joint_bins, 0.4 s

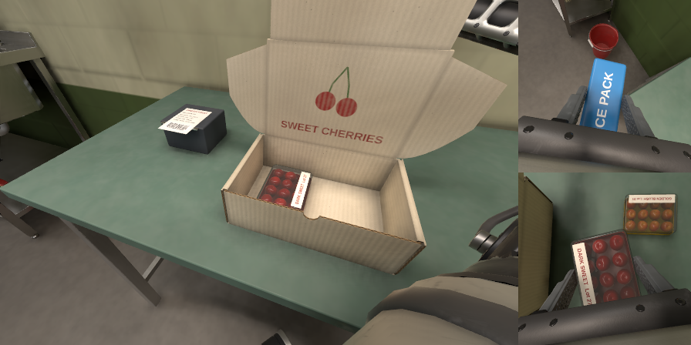R joints -10 102 18 86 -57 83 -55, 419 -458 107, 26 37 -89, 82 -58 0, 86. L joints 101 57 -81 79 -101 75 23, 606 371 145, 59 0 -81, 0 -100 0, 55. Torso joints 229. Base. Head -29 41. Camera 114 -41 310, 66 -37 -66, -49 -87 0

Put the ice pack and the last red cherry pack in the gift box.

129 127 128 128 127 129 128 195 128 127 128 128 128 128 128 123 128 134 128 114 128 128
